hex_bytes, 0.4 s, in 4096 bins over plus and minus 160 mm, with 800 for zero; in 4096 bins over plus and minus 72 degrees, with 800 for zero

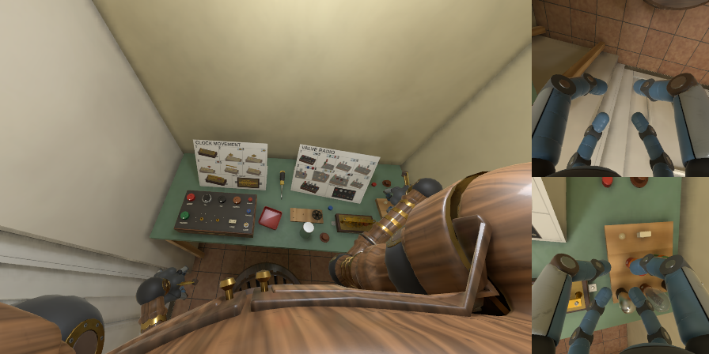R 656 827 376, 27 94 22, 63 0 -78, 45, tips 0 -33 179, 32 0 179, 0 32 179, -32 0 179. L -417 956 37, -18 98 12, 78 22 -59, 59, tips 0 40 179, 39 0 179, 0 -39 179, -39 0 179. Base. Camera 991, 0 84 54, 100 0 0

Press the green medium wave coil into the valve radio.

AE1AF79CC7C26A9986C4680080080080080080080080080080080080080D8087F7800800800B19800800800800800800800800800800800800800800800
